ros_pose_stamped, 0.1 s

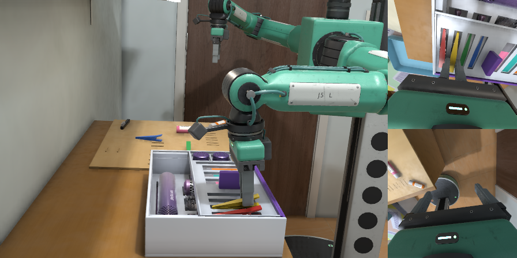R 459 -251 242, 0 0 -100, 0 -100 0, 110. L 316 744 99, -10 -1 -99, 19 -98 -1, 13. Base. Camera 339 1508 448, 11 -95 -28, -99 -12 5
right_pose: {position: {x: 0.4587, y: -0.2514, z: 0.2418}, orientation: {x: 1.000, y: 0.000, z: 0.002, w: 0.001}}
right_gripper: {position: 0.1100}
left_pose: {position: {x: 0.3165, y: 0.7439, z: 0.0993}, orientation: {x: 0.994, y: 0.093, z: -0.051, w: 0.000}}
left_gripper: {position: 0.0132}
base: {forward: 0.0000, left: 0.0000, turn_left: 0.000}

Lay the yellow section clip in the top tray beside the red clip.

right_pose: {position: {x: 0.4579, y: -0.2518, z: 0.2422}, orientation: {x: 1.000, y: 0.000, z: 0.002, w: 0.000}}
left_pose: {position: {x: 0.3173, y: 0.7433, z: 0.0953}, orientation: {x: 0.995, y: 0.093, z: -0.035, w: 0.001}}
left_gripper: {position: 0.0102}
